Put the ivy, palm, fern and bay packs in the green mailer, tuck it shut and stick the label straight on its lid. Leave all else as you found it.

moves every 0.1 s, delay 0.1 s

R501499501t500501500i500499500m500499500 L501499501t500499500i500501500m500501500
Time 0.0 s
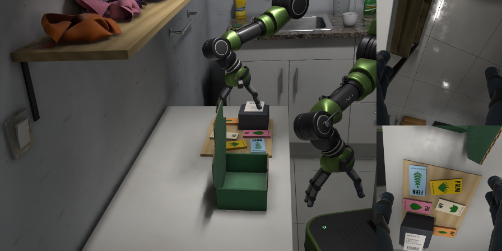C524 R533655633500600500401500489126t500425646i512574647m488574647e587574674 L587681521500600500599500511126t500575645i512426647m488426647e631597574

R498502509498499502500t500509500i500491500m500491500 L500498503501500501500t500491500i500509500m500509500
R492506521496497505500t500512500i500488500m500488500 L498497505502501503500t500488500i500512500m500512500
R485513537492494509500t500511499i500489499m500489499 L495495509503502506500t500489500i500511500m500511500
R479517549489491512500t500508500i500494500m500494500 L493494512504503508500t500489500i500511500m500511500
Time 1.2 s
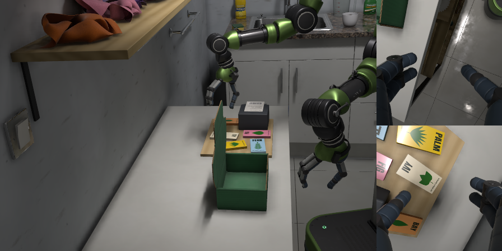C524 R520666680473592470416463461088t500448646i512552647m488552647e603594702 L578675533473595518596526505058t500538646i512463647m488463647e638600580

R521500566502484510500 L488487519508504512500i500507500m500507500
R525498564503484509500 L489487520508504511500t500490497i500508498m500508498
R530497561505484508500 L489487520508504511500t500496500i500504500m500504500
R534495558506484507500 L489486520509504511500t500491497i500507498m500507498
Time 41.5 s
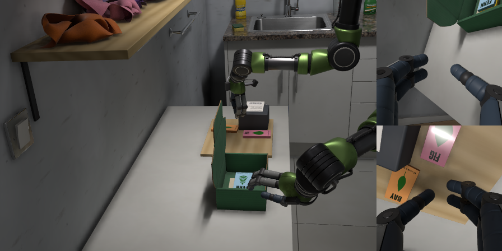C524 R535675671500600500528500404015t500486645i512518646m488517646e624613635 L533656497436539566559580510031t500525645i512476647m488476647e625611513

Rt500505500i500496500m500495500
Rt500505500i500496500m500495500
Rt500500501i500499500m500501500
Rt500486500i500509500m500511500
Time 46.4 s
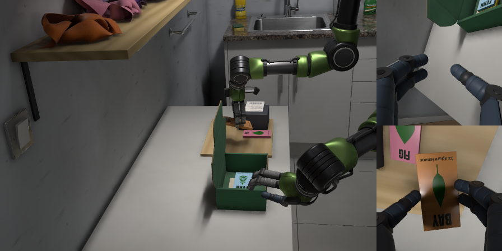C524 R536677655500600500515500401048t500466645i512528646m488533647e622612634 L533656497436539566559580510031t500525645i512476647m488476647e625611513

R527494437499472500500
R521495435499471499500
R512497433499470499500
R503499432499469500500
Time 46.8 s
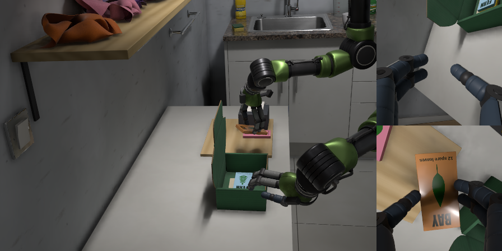C524 R546675632500600501548501412048t500466645i512528646m488533647e637612635 L533656497436539566559580510031t500525645i512476647m488476647e625611513

R494500432499469500500
R487501433499470500500
R481502434499470500500
R479503434499470500500
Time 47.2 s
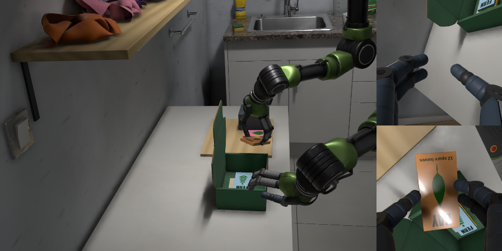C524 R545675609500600501577501436048t500466645i512528646m488533647e636612637 L533656497436539566559580510031t500525645i512476647m488476647e625611513

R478503434499470500500
R478503436499471500500
R481503445499475500500
R485502457499480500500
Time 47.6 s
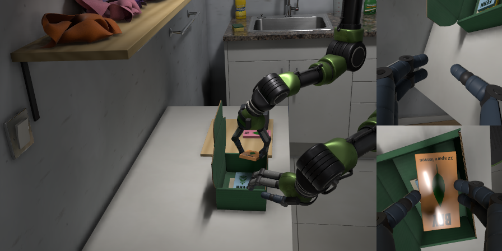C524 R538676585500600501595500468048t500466645i512528646m488533647e625613631 L533656497436539566559580510031t500525645i512476647m488476647e625611513

R491501474499488500500
hold
R499499498
hold
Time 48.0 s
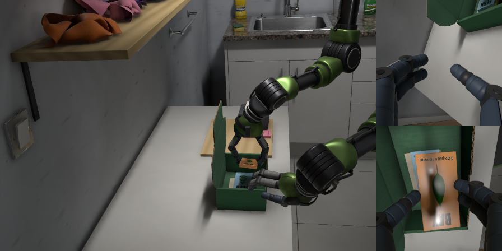C524 R535677576500600501598500481048t500466645i512528646m488533647e620612626 L533656497436539566559580510031t500525645i512476647m488476647e625611513

R500499501499500500500
hold
hold
R493505502
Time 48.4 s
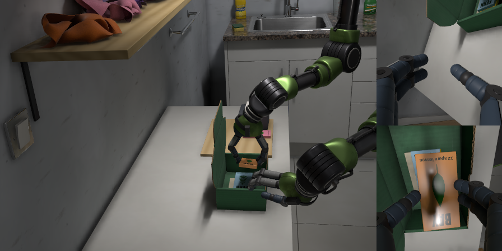C524 R535677576500600500598500481048t500466645i512528646m488533647e620612626 L533656497436539566559580510031t500525645i512476647m488476647e625611513

R487512503
R486521503
R490528502
R496530502
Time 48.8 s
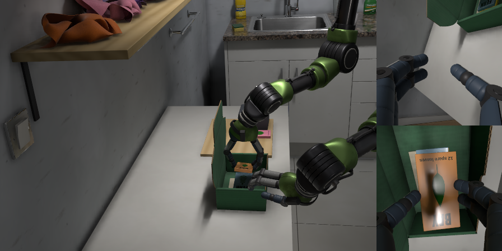C524 R531682576501600500598499481048t500466645i512528646m488533647e617611624 L533656497436539566559580510031t500525645i512476647m488476647e625611513

R499527501
R501521501
R501516501t500507499i500497500m500492499
R501509500t500497500i500504500m500504500
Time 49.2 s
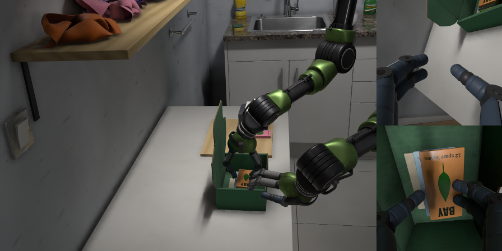C524 R530691576501600500598499481035t500473644i512525645m488525646e614611622 L533656497436539566559580510031t500525645i512476647m488476647e625611513

R501506501t500491501i500507500m500508501
Rt500491501i500507500m500508501
Rt500493501i500506501m500507501
Rt500494501i500505501m500506501
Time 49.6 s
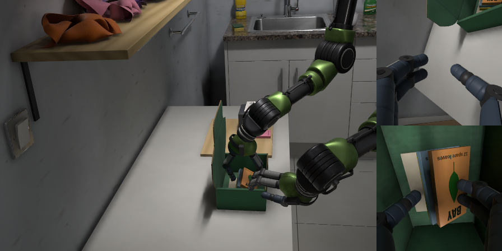C524 R530693576501600500598499481052t500465645i512533646m488534646e613611622 L533656497436539566559580510031t500525645i512476647m488476647e625611513

Rt500494500i500508501m500508500
Ri500508501m500506500
Ri500505500m500503500
Ri500501500
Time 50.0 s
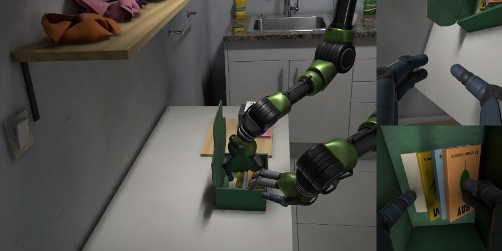C524 R530693576500600500598500481066t500458645i512541647m488541647e613611622 L533656497436539566559580510031t500525645i512476647m488476647e625611513

R501497501m500499500
R502487501
R504474501
R506463503500503501500
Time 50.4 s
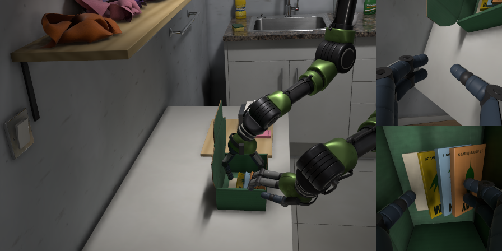C524 R530691576500600500598500481066t500458645i512541647m488541647e614611622 L533656497436539566559580510031t500525645i512476647m488476647e625611513

R508458507499508502500t500504500i500496500m500496500
R511461516498519504500t500512500i500488500m500488500
R512468524497529506500t500512500i500488500m500488500
R513476530497537507500t500512500i500488500m500488500
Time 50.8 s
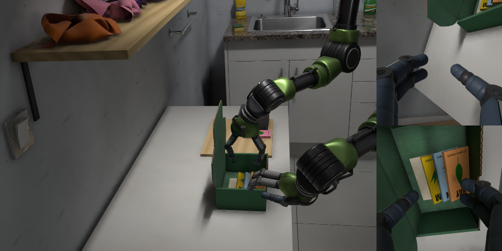C524 R533677580497600498595502468052t500465645i512535647m488534647e619612626 L533656497436539566559580510031t500525645i512476647m488476647e625611513

R513482533497540508500t500503499i500498499m500497499
R513486534497541509500t500506499i500495499m500495499
R512487534496541509500t500501500i500499500m500499500
R511487533495542508500t500504500i500496500m500496500
